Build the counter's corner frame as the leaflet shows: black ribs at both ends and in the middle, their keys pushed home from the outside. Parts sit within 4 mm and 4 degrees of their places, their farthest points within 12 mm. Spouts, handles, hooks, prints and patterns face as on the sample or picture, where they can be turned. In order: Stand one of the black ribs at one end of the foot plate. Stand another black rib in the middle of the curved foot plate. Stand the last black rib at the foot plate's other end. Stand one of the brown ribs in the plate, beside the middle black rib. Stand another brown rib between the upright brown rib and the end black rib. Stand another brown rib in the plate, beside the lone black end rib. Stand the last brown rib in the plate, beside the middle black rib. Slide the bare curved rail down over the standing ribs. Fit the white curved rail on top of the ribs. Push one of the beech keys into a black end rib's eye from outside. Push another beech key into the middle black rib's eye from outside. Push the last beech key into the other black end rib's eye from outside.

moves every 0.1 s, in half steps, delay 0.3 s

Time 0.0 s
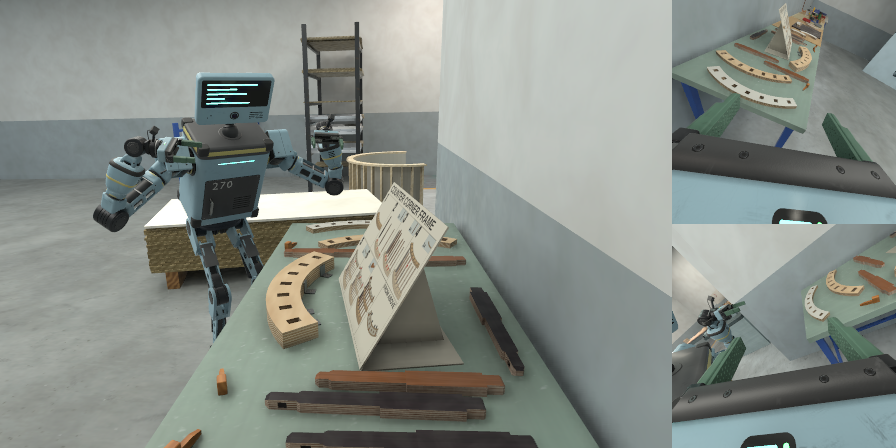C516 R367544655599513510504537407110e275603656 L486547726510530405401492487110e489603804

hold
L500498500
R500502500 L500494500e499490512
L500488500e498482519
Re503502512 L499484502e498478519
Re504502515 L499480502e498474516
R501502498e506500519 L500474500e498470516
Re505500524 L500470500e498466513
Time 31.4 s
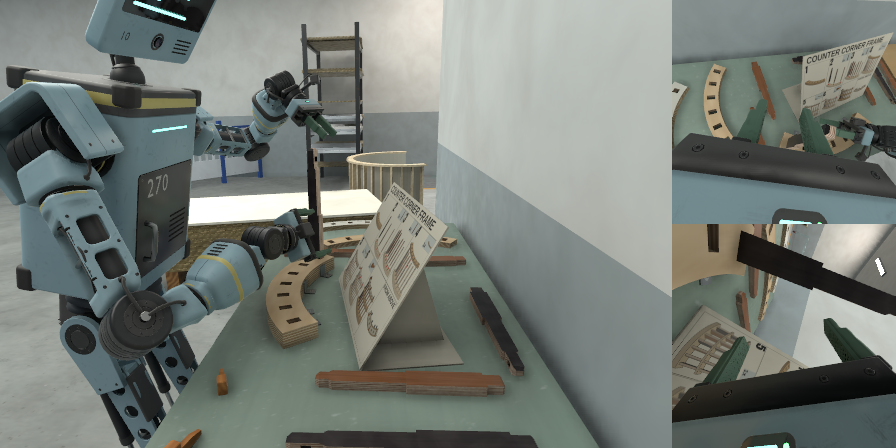C516 R484581519552515584462416538100e413587410 L491523565567565463451500413044e421535637

hold
R502502487501502506466
R504504471503506512500
R509506444506510522500
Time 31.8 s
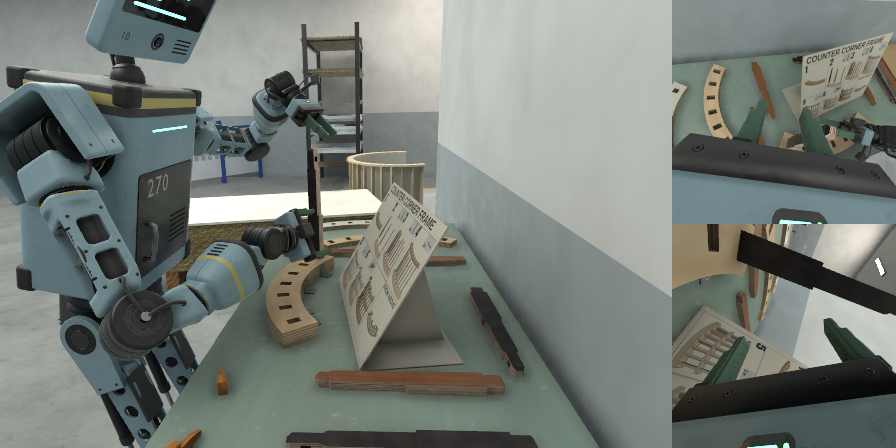C516 R483581519552515584462416538100e413587410 L491523565567564463451500413044e422535637

R514508421509514532500
R516510405510518540500
R518512396512520544500
R520514393513522542500
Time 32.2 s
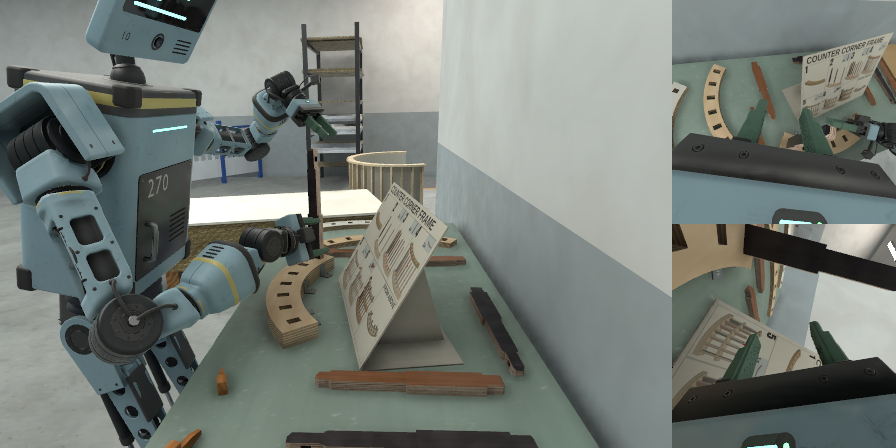C516 R486582508555520581479410537066e409586403 L491523565567564462451500413044e422535637

R520514393513524542500
R520512393513528542500
R521514396514530541500
R520516400514532541500
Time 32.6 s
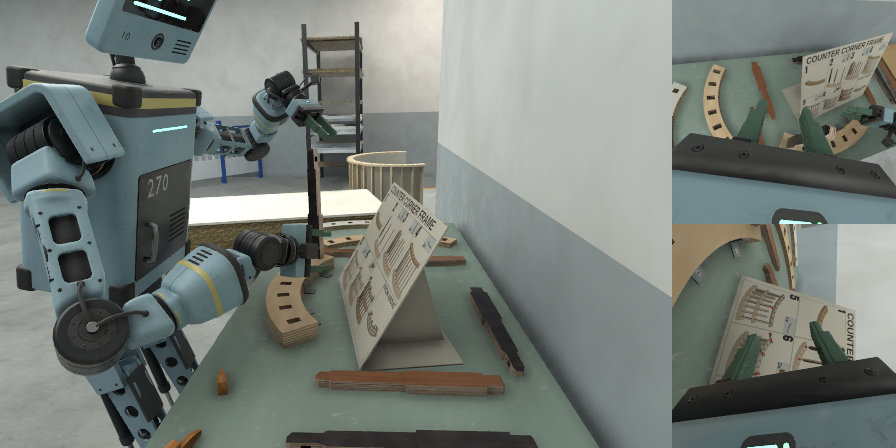C516 R490585484559532574515405529066e403581391 L491523565567564462451500413044e421535637

R519516404516532542500
R518516406517534540500
R520516407518538539500
R518516409517540538500
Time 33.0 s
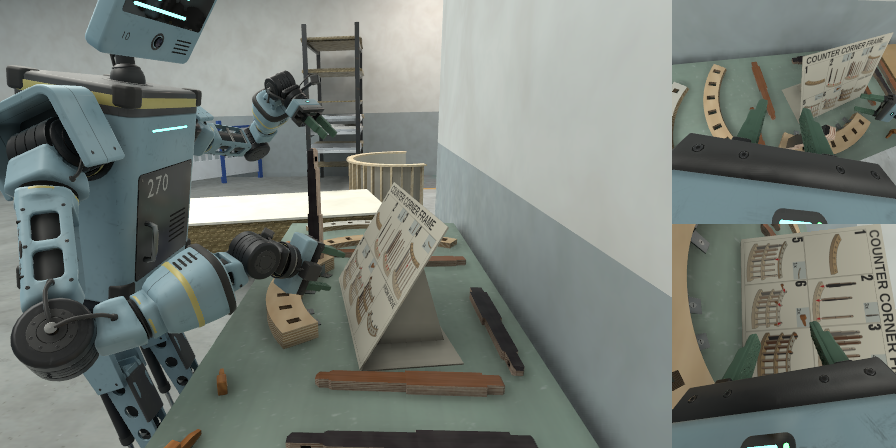C516 R494588462563544564550414510066e398578384 L491523565567564462451500413044e421535637

R520516407518540536500
R518516409518540533500
R517516408518544533500
R518516409517544530500
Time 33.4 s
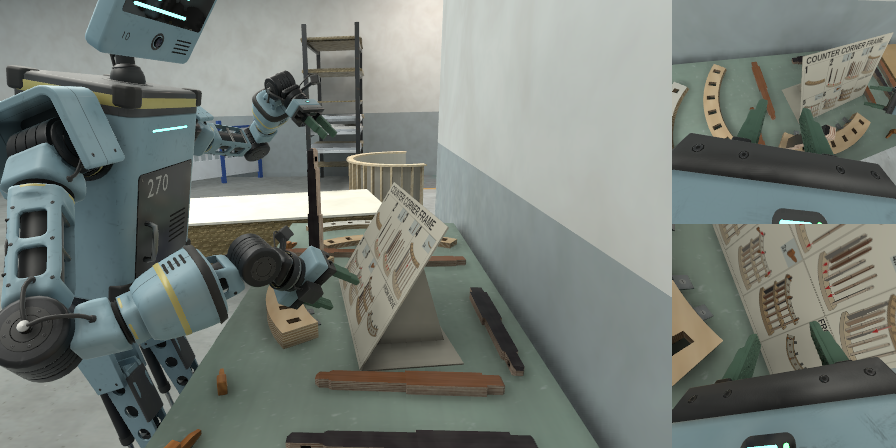C516 R498591444565554553570430486066e395576381 L491523565567564462451500413044e421535637

R520514410518546529500
R523514412517548528500
R524514418516548525500
R526512419518548523500
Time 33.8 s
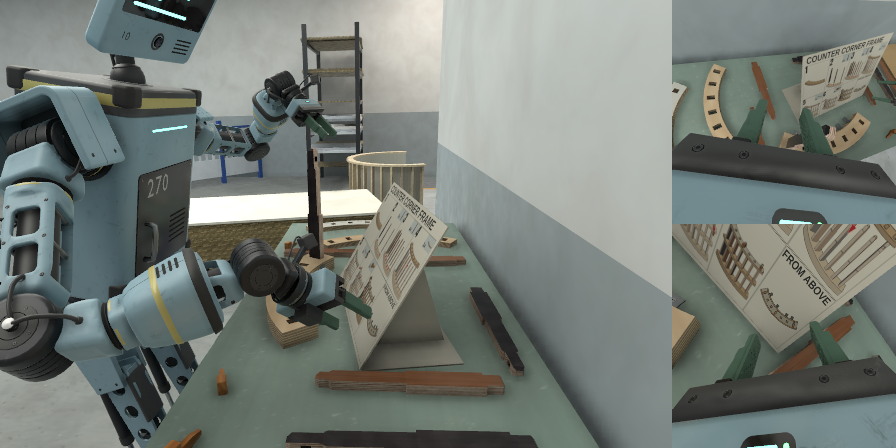C516 R503595421566565537573456448066e394574378 L491523565567564463451500413044e422535637

R526512422519550522500
R528512423516550519500
R528512423515552516500
R527510420516554515500
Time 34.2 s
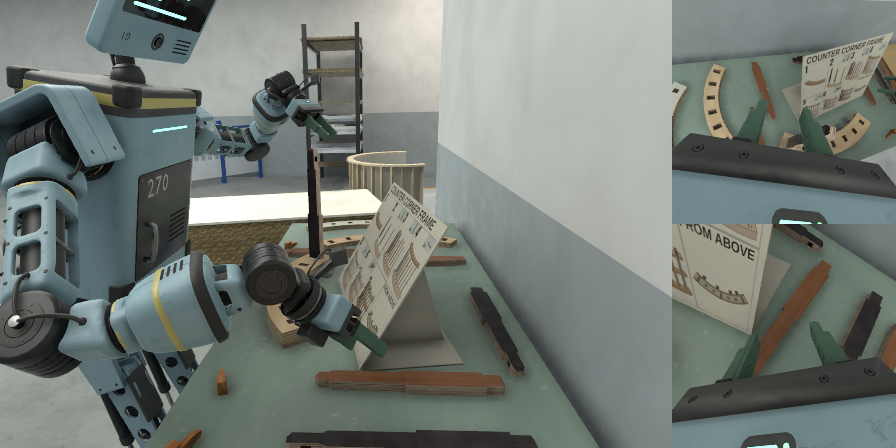C516 R509598403564573523555477420066e399573380 L491523565567564463451500413044e422535637

R526510422515552514500e536498519
R524510428513548512500
R520510440511544508500
R515508456506532505500
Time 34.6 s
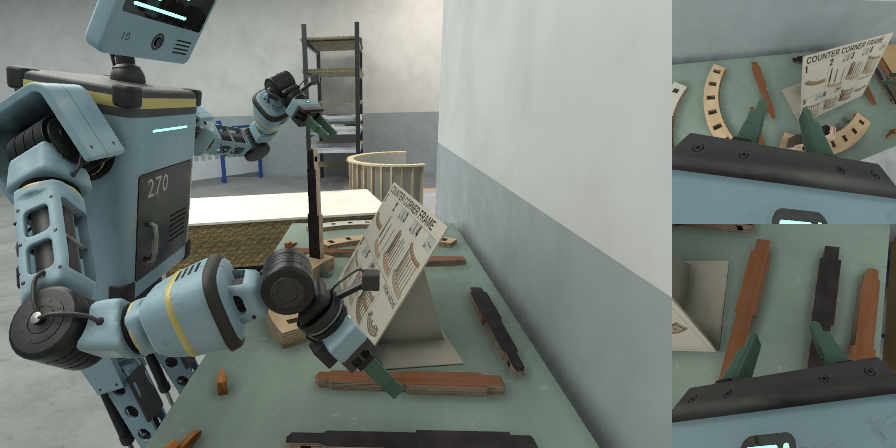C516 R515601386561579507521493402066e406572383 L491523565567564463451500413044e421535637

R509504472503520502500
hold
R500500497500502500500
hold
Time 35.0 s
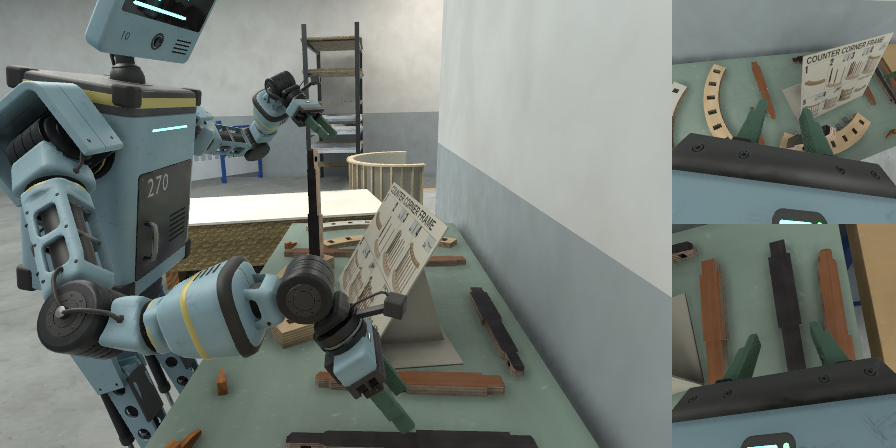C516 R519602376558582498497499400066e411571385 L491523565567565463451500413044e421535637

R500500500
hold
R506508499
R511516498
R519530502
R524538501
